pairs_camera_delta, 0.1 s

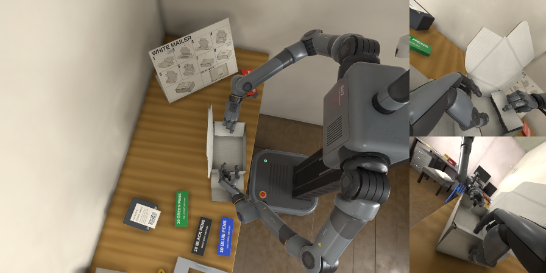R 129 -48 1340, -10 58 81, -28 76 -59, 20, tips 16 21 123, 26 71 124, 6 45 69, -13 41 61. L 118 143 1260, 22 -85 47, 97 13 -21, 23, tips 18 -19 124, 26 -74 125, 6 -44 75, -13 -40 67. Base. Camera 1309, -1 -33 -94

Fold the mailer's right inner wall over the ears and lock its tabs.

R: position x=-2 y=-1 z=+2 rotation rx=-0.3 ry=+0.2 rz=+0.0 grip=-16 thumb thumb_x=+3 thumb_y=+20 thumb_z=-5 index index_x=-1 index_y=-13 index_z=-3 middle middle_x=+0 middle_y=-1 middle_z=-2 ring ring_x=+0 ring_y=+1 ring_z=-1 | L: position x=+1 y=+6 z=+9 rotation rx=-0.2 ry=+0.7 rz=-0.6 grip=+7 thumb thumb_x=-10 thumb_y=+4 thumb_z=-1 index index_x=+1 index_y=-7 index_z=+0 middle middle_x=+0 middle_y=+0 middle_z=+0 ring ring_x=+0 ring_y=+0 ring_z=+0 | base forward=+0 left=+0 turn_left=+0.0
